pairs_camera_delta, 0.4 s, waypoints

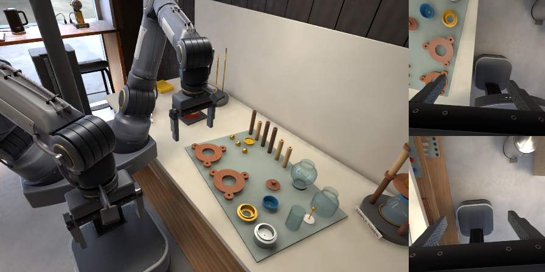R -192 188 509, -4 80 60, -80 33 -50, 110. L -32 -19 711, -4 80 60, -80 33 -49, 110. Base. Camera 781, 4 -80 -60

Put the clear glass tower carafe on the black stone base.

R: position x=+0 y=+0 z=+0 rotation rx=-0.1 ry=-0.1 rz=+0.0 | L: position x=+0 y=+0 z=+0 rotation rx=-0.1 ry=-0.1 rz=+0.0 | base forward=+0 left=+25 turn_left=+0.0
